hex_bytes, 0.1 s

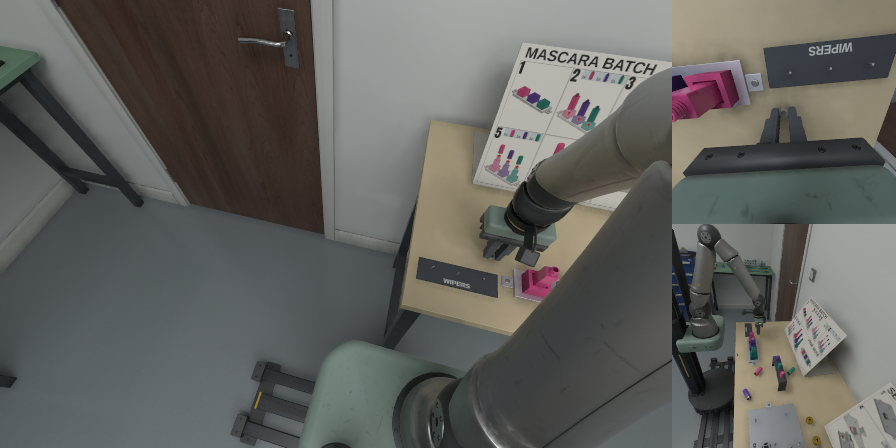R 322 582 296, 0 100 0, -96 0 26, 12. Base. Camera 1458, 0 85 53, 100 0 0

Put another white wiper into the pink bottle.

800800800800800800FFF800800800
